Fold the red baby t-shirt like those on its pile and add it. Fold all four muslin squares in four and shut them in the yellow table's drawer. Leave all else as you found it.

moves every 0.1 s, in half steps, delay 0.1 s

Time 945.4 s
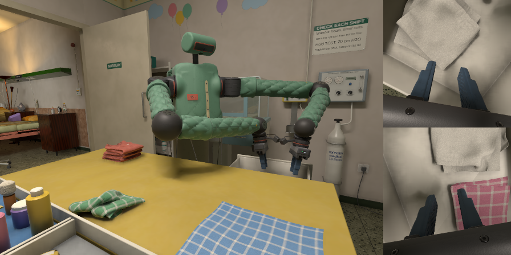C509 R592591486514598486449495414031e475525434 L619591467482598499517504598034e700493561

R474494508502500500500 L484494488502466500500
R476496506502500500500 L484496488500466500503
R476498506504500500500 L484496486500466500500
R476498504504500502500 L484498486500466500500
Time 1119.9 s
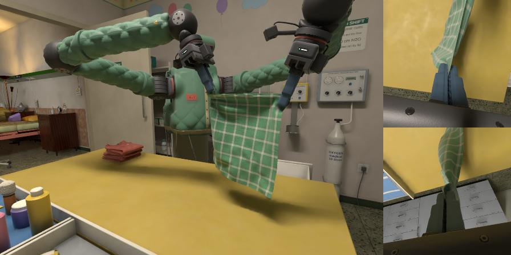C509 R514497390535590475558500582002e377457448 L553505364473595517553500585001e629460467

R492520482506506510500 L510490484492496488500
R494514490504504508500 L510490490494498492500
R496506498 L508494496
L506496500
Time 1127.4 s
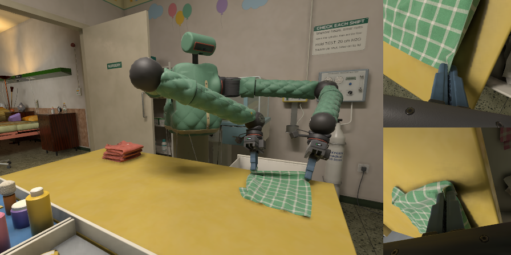C509 R562575437486586450560547565002e460478426 L602574413460586467535547581007e692493533

R500498506
L498496504
hold
hold
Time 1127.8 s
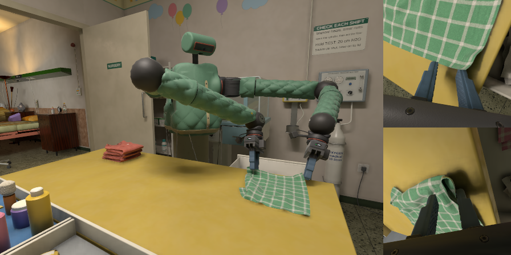C509 R563575437485586451560547565028e461478426 L602575414460586467535547581027e692493533

R498494504 L498496504
R500492506 L500492506500500500503
R504480514500500500503 L504478512
R506468520500500498504 L508466518502500498504
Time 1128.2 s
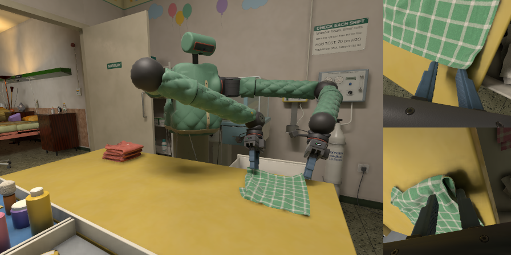C509 R563574438485586451560547565028e461478426 L603574415460586467535547581028e692493534

R508460524502500498500 L512460522e506482512
R506464522e510486502 L510464522
R504476514 L504476512
hold
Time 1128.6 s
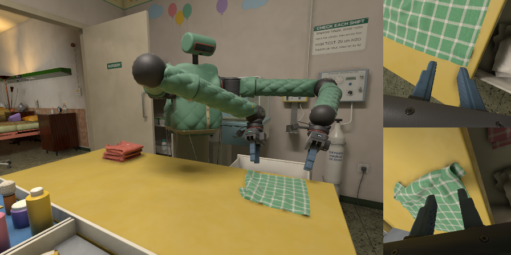C509 R565567442486586451560546565032e463475426 L605567419461586468535547581031e694489539

hold
hold
L498496502
hold
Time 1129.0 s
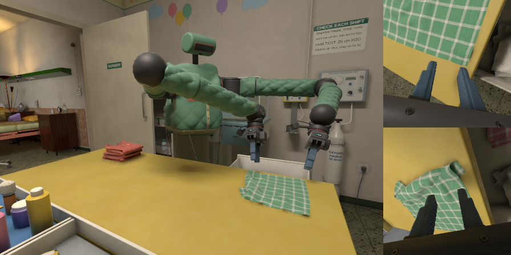C509 R565567442486586452560546565032e463474426 L605567418460586468535546581031e694489539

R496496502
R494496500 L496494502
R494496500
hold
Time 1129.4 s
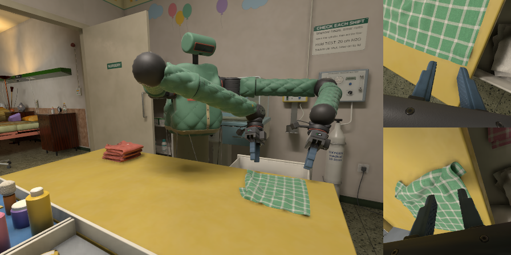C509 R565567442486586451560546565032e463474426 L605566419460586468535546581031e695489539

hold
R494486494504506498500 L498492504504494498500
R490474484508512498504 L498486506506486496504
R482462472514518498500 L496480508510478494500
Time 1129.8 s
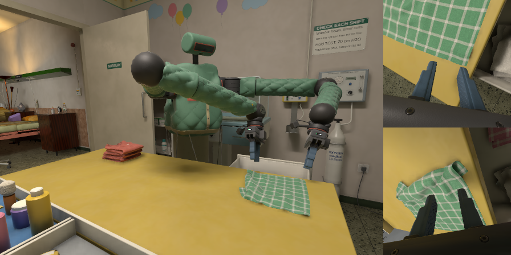C509 R564565441485587454562545564032e462474426 L605566419462587468533545583031e694489539

R478454466516522496503 L494478510514472494506
R478452462518526494500 L494476510516470494500
R480456460518528494500 L492478510516470494500
R480464458518530494500 L492482510514468496500
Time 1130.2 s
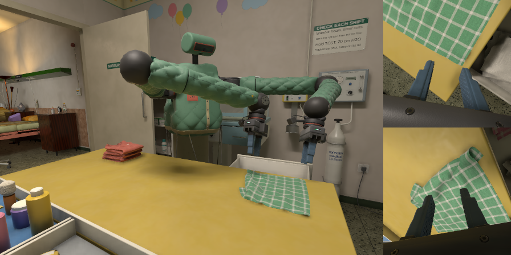C509 R560557434481593467574535558038e452472426 L605562421472591470517535592038e694485537

R480474460516530494500 L492486508514468498500
R480484460514530494500 L492490508514468498500
R482492458514532494500 L488494508512466498500e488494470
R482498458512532494500 L486496508510466500500e488492472
